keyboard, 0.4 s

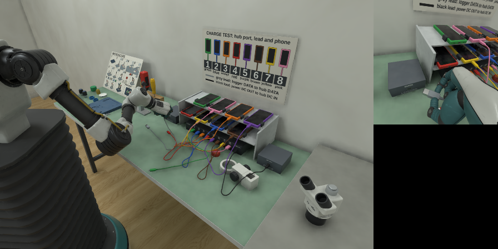R -147 598 1076, -4 90 44, 99 -1 10, 3, tips 19 34 106, 18 58 108, 6 45 63, -10 43 56, -22 42 51. Base. Camera 1442, -2 52 85, 100 4 0

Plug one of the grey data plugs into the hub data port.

> d55 f6 s38 e28 x3 thumb 1 8 -4 index 2 -6 -4
